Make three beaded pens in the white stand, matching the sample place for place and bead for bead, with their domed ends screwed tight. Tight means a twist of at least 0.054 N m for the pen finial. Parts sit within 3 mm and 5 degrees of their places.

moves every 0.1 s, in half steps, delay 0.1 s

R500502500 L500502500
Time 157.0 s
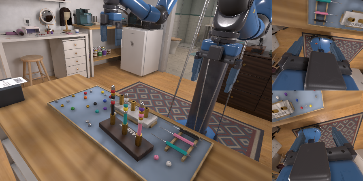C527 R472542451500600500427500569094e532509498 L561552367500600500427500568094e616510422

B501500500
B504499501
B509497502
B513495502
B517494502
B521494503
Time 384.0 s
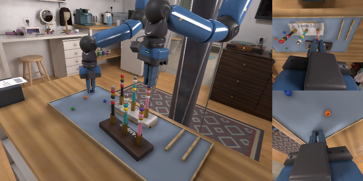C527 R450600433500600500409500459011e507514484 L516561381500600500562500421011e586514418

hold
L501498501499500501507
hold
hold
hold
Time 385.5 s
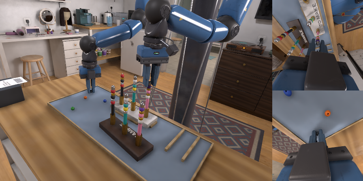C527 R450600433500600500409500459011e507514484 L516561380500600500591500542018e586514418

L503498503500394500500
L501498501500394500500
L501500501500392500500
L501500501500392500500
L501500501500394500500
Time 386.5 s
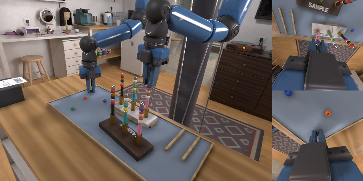C527 R450600433500600500409500459011e507514484 L516561380500600500420500560018e586514419

L500500503501392501500
L500498503501392501500
L503498503500394500500
L501500501500394500500
L501500501500392500500
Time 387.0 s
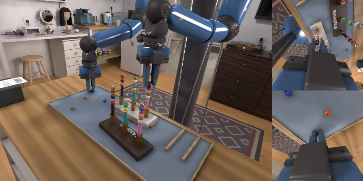C527 R450600433500600500409500459011e507514484 L516561381500600500407500463018e586514418

L501500501500392500500
L501500501500394500500
L501500501500394500500
L501498501500394500500
L501498501500406500500
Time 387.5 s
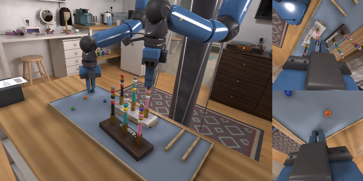C527 R450600433500600500409500459011e507514484 L515561381500600500484500401018e586514418

L501500501500424500500
L503500503500456500500
hold
L501500501497498500500
L501500501497500500490
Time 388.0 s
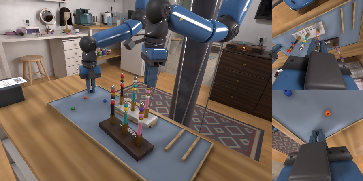C527 R450600433500600500409500459011e507514484 L516561381500600500530500405018e586514418

L501500501500500500500
hold
hold
hold
hold
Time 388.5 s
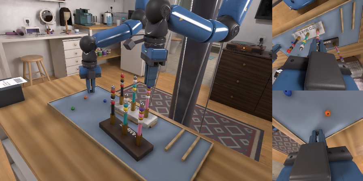C527 R450600433500600500409500459011e507514484 L516561381500600500530500405012e586514419

R501498501 L501500501500506500500
R501488501 L501500501500532500500
R503478503 L501500501500562500500
R501464501 L501500501500586500500
R501454501 L501500501500602500500
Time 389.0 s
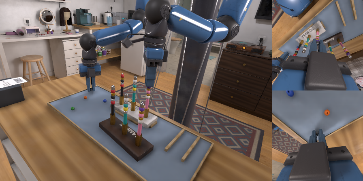C527 R450596433500600500409500459011e508514485 L516561380500600500497500400011e586514418

R501462501 L501500501500606500500
R501478501500496500500 L501500501500606500500
R501490501500474500500 L501500501500606500500
R500496500500448500500 L501500501500608500500
R501500501500426500500 L501500501500608500500
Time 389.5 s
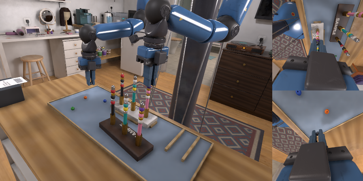C527 R450589433500600500416500446011e510514487 L516561381500600500414500450011e586514418

R501500501500416500500 L501500501500608500500
R501500501500412500500 L501500501500608500500
R501500501500410500500 L501500501500608500500
R501500501500410500500 L501500501500606500500
R501498501500412500500 L501500501499606501500
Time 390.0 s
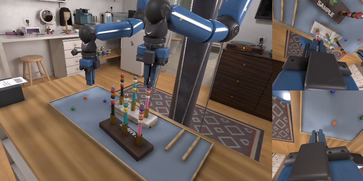C527 R450589433500600500481500402011e509514486 L516561381500600500413500549011e586514418

R501498501500422500500 L501500501499608501500
R501500501500436500500 L501500501500608500500
R501500501500462500500 L501500501500608500500
L501500501500606500500
L501500501500606500500
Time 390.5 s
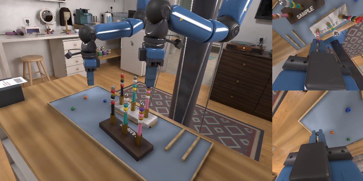C527 R450589433500600500537500407011e509514486 L516561381500600500497500600011e587514419

L501500501500606500500
L501500501499608501500
L501500501499608501500
L501500501500608500500
L501500501500608500500
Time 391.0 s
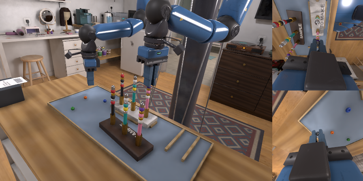C527 R450589433500600500536500407011e509514486 L516561381500600500584500554011e587514419

L501500501499606501500
L501500501499606501500
L501500501500608500500
L501500501500606500500
L501500501499594501500
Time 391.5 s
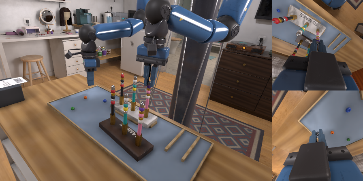C527 R450589433500600500536500407011e509514486 L516561381500600500590500456011e586514418

L501500501499576501500
L501500501500544500500
hold
hold
hold
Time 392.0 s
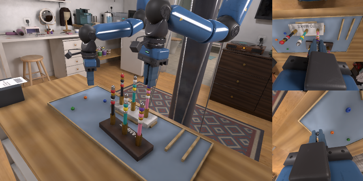C527 R450589433500600500536500407011e509514486 L516561381500600500561500421011e587514419

L501500501500500500510
L501500501500500500507
hold
hold
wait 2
L501498501500484500500
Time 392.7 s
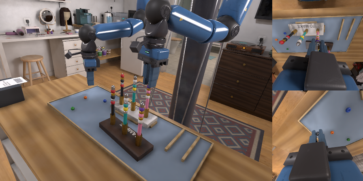C527 R450589433500600500536500407011e509514486 L516561380500600500561500421018e586514418

L501498501500452500500
L501500501500424500500
L503500503500404500500
L503500503500394500500
L501500501500394500500
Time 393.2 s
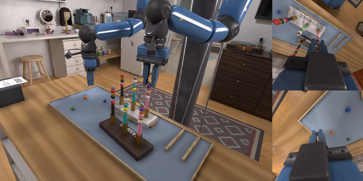C527 R450589433500600500536500407011e509514486 L516561381500600500596500473018e587514418

L501500501500394500500
L501500501500392500500
L500500503500392500500
L500498503500392500500
L501498501500392500500
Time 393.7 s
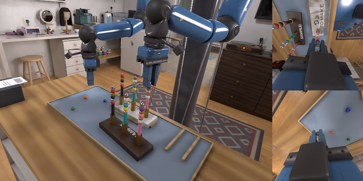C527 R450589433500600500536500407011e509514486 L516561381500600500573500568018e587514419

L501500501500392500500
L501500501500392500500
L501500501500392500500
L501500501500392500500
L501500501500392500500
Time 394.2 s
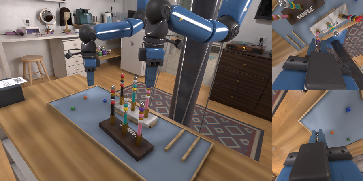C527 R450589433500600500536500407011e509514486 L516561381500600500478500598018e587514419

L501500501500392500500
L501500501500392500500
L501498501500392500500
L501498501500392500500
L501500501500392500500
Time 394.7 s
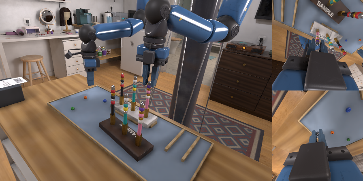C527 R450589433500600500536500407011e509514486 L515561380500600500405500531018e586514419

L503500503500394500500
L503500503499392501500
L501500501499392501500
L501500501501400501500
L501500501501414501500
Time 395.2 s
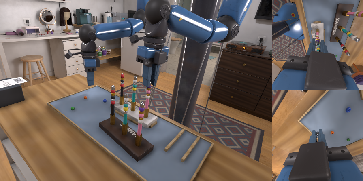C527 R450589433500600500536500407011e509514486 L516561381500600500424500435018e587514419

L501500501500438500500
L501500501500472500500
hold
hold
L501498501500500500490
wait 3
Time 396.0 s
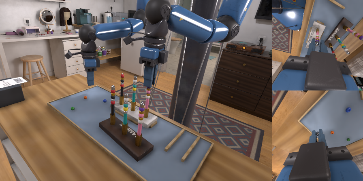C527 R450589433500600500536500407011e509514486 L516561381500600500453500412018e586514418

hold
hold
L501500501500518500500
L501500501499548501500
L501500501499576501500
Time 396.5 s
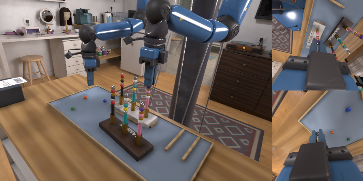C527 R450589433500600500536500407011e509514486 L516561380500600500448500415011e586514418

L501500501500596500500
L501500501500604500500
L501500501500608500500
L501500501500608500500
L501500501500608500500
